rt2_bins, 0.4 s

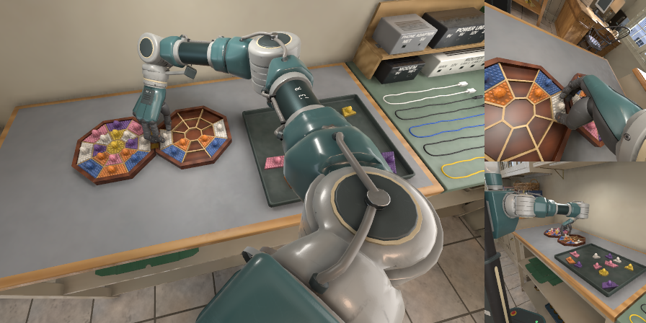R 568 -195 840, -4 2 -100, -39 92 4, 32, tips 16 23 125, 24 69 126, 7 71 125, -10 42 58, -22 42 53. Base. Head -46 57. Camera 103 -54 1343, 37 -39 -84, -72 -69 0

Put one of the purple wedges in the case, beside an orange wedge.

0 119 114 150 128 128 130 158 128 130 128 127 127 128 128 127 128 128 127 131 128 127 132 128 128 128 128 128
